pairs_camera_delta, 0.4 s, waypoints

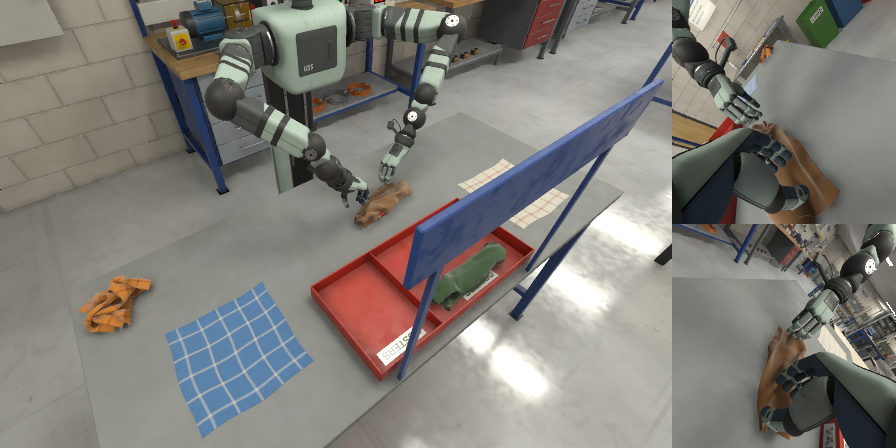R 52 -68 1046, 0 69 72, 82 -42 40, 31, tips 13 18 104, 17 61 105, 3 63 105, -11 61 102. L 174 -161 1149, 2 69 72, 66 -55 51, 36, tips 13 -15 104, 18 -64 105, 4 -63 105, -10 -64 102. Base. Camera 770, -1 -69 -72

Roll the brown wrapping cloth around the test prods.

R: position x=-1 y=+4 z=-3 rotation rx=+0.3 ry=+10.4 rz=+11.0 grip=-11 thumb thumb_x=+1 thumb_y=+10 thumb_z=-1 index index_x=+0 index_y=-7 index_z=+0 middle middle_x=+0 middle_y=-4 middle_z=+0 ring ring_x=+0 ring_y=-1 ring_z=+0 | L: position x=+1 y=+3 z=+3 rotation rx=+0.1 ry=+0.3 rz=+0.4 grip=-1 thumb thumb_x=+0 thumb_y=+0 thumb_z=+0 index index_x=+0 index_y=+0 index_z=+0 middle middle_x=+0 middle_y=+0 middle_z=+0 ring ring_x=+0 ring_y=+0 ring_z=+0 | base forward=+0 left=+0 turn_left=+0.0
